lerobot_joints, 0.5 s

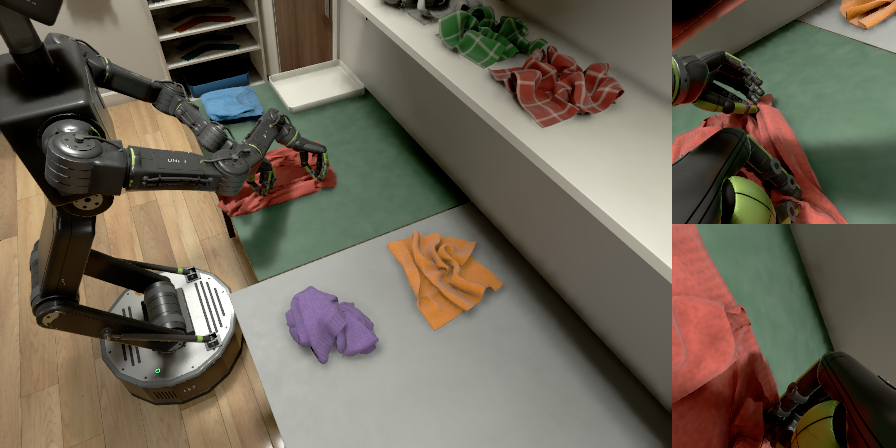R joints 62 2 -81 55 15 -82 53, 615 -75 836, 0 -50 -87, 100 -4 2, 0, tips 16 35 123, 23 47 125, 4 44 124, -13 47 122, -28 49 109. L joints 45 15 -77 102 14 -76 81, 435 -73 837, -1 -24 -97, -100 8 -1, 0, tips 14 -37 123, 23 -47 125, 4 -56 124, -13 -48 122, -28 -49 109. Torso joints 457. Base. Camera 224 -1034 1803, 28 59 -76, 91 -42 0
{"right_j1.pos": 62.3, "right_j2.pos": 1.5, "right_j3.pos": -81.3, "right_j4.pos": 54.8, "right_j5.pos": 15.2, "right_j6.pos": -82.3, "right_j7.pos": 53.3, "right_grip.pos": 0, "right_thumb_x.pos": 15.5, "right_thumb_y.pos": 35.2, "right_thumb_z.pos": 122.8, "right_index_x.pos": 23.0, "right_index_y.pos": 46.8, "right_index_z.pos": 124.5, "right_middle_x.pos": 4.2, "right_middle_y.pos": 44.2, "right_middle_z.pos": 123.9, "right_ring_x.pos": -12.7, "right_ring_y.pos": 46.9, "right_ring_z.pos": 121.8, "right_little_x.pos": -28.0, "right_little_y.pos": 48.6, "right_little_z.pos": 109.2, "left_j1.pos": 44.9, "left_j2.pos": 14.7, "left_j3.pos": -76.7, "left_j4.pos": 102.4, "left_j5.pos": 13.8, "left_j6.pos": -76.3, "left_j7.pos": 81.1, "left_grip.pos": 0, "left_thumb_x.pos": 13.9, "left_thumb_y.pos": -36.7, "left_thumb_z.pos": 122.9, "left_index_x.pos": 22.8, "left_index_y.pos": -47.4, "left_index_z.pos": 124.8, "left_middle_x.pos": 3.8, "left_middle_y.pos": -56.3, "left_middle_z.pos": 124.2, "left_ring_x.pos": -12.8, "left_ring_y.pos": -47.7, "left_ring_z.pos": 121.8, "left_little_x.pos": -28.0, "left_little_y.pos": -48.7, "left_little_z.pos": 109.4, "t1.pos": 457.4, "forward.pos": 0.0, "left.pos": 0.0, "turn_left.pos": 0.0}

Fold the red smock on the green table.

{"right_j1.pos": 62.0, "right_j2.pos": -1.6, "right_j3.pos": -82.6, "right_j4.pos": 50.2, "right_j5.pos": 13.9, "right_j6.pos": -81.7, "right_j7.pos": 53.1, "right_grip.pos": 0, "right_thumb_x.pos": 17.6, "right_thumb_y.pos": 55.5, "right_thumb_z.pos": 114.7, "right_index_x.pos": 18.8, "right_index_y.pos": 32.8, "right_index_z.pos": 118.0, "right_middle_x.pos": 4.7, "right_middle_y.pos": 40.3, "right_middle_z.pos": 121.6, "right_ring_x.pos": -12.6, "right_ring_y.pos": 47.1, "right_ring_z.pos": 121.7, "right_little_x.pos": -27.9, "right_little_y.pos": 48.6, "right_little_z.pos": 109.2, "left_j1.pos": 43.9, "left_j2.pos": 16.0, "left_j3.pos": -76.6, "left_j4.pos": 102.5, "left_j5.pos": 13.1, "left_j6.pos": -74.5, "left_j7.pos": 81.6, "left_grip.pos": 0, "left_thumb_x.pos": 18.1, "left_thumb_y.pos": -56.6, "left_thumb_z.pos": 114.8, "left_index_x.pos": 19.1, "left_index_y.pos": -34.0, "left_index_z.pos": 118.3, "left_middle_x.pos": 4.1, "left_middle_y.pos": -52.0, "left_middle_z.pos": 122.3, "left_ring_x.pos": -12.7, "left_ring_y.pos": -47.8, "left_ring_z.pos": 121.7, "left_little_x.pos": -27.8, "left_little_y.pos": -49.5, "left_little_z.pos": 109.3, "t1.pos": 457.2, "forward.pos": 0.1, "left.pos": 0.0, "turn_left.pos": 0.0}
